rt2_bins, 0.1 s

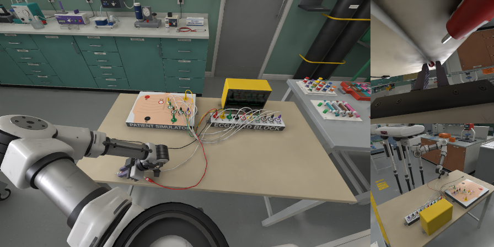R 590 188 835, 14 80 -59, -99 16 -1, 17. Base. Camera 247 -18 1465, 66 -15 -74, -22 -98 0

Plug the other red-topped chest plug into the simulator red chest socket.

0 128 128 128 128 128 128 255 128 128 128
